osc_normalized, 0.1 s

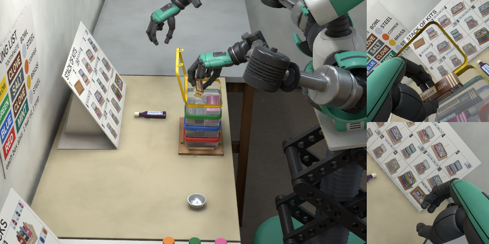R 595 -337 203, 8 2 -100, 93 35 8, 25, tips 15 27 124, 23 67 125, 6 67 125, -10 40 66, -22 39 60. L 465 -16 206, 38 5 -92, -92 5 -38, 20, tips 15 -29 124, 23 -64 125, 6 -63 125, -10 -42 56, -22 -41 51. Base. Camera 525 1581 1075, -1 -84 -54, -100 0 1

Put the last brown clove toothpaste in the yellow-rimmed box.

[0.000, 0.000, 0.000, 0.000, 0.000, 0.000, 0.47, 0.000, 0.000, 0.000, 0.000, 0.000, 0.000, 0.000, 0.000, 0.000, 0.000, 0.000, 0.000, 0.000, 0.000, 0.000, -0.001, 0.001, -0.044, 0.005, 0.001, -0.007, 0.90, 0.000, 0.000, 0.000, 0.000, 0.000, 0.000, 0.000, 0.000, 0.000, 0.000, 0.000, 0.000, 0.000, 0.000, 0.000, 0.000, 0.000, 0.000]
